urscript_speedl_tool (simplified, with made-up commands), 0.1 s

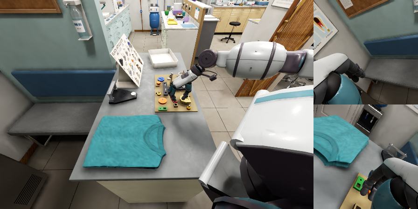R 132 476 526, 0 100 1, -100 0 -3, 31, tips 21 32 153, 34 84 154, 9 84 154. L -561 100 206, 0 100 0, 73 1 -68, 119, tips 22 14 152, 30 -130 154, 6 -130 154. Base. Head -47 45. Camera 567, 0 71 70, 100 0 0

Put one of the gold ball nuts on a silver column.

right: speedl(in_tool([0.036, -0.152, 0.064, 0.00, 0.00, 0.00]), a=5)
right: rq_move(186)
right: set_thumb([0.000, 0.000, 0.000])
right: set_index([0.000, 0.000, 0.000])
right: set_middle([0.000, 0.000, 0.000])
left: speedl(in_tool([0.000, 0.000, 0.000, 0.00, 0.00, 0.00]), a=5)
left: rq_move(0)
left: set_thumb([0.000, 0.000, 0.000])
left: set_index([0.000, 0.000, 0.000])
left: set_middle([0.000, 0.000, 0.000])
set_base([0.000, 0.000, 0.00])
set_head([0.00, 0.00])
